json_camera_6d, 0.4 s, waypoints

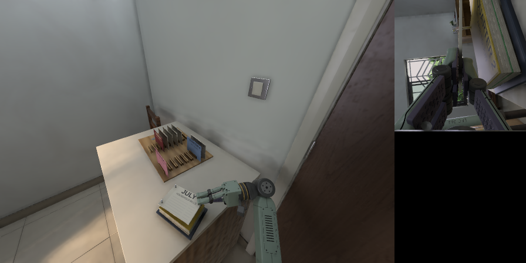R 16 260 502, -98 16 -7, 11 89 45, 3. Base. Camera 552, 0 -86 -50
{"arm": {"position": [0.016, 0.260, 0.502], "rotation": [-0.136, -0.431, 0.892, 0.107, 0.889, 0.445], "gripper": 0.003}, "base": [0.000, 0.000, 0.000]}

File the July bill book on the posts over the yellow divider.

{"arm": {"position": [0.015, 0.269, 0.509], "rotation": [-0.124, -0.402, 0.907, 0.150, 0.896, 0.418], "gripper": 0.018}, "base": [0.000, 0.000, 0.000]}
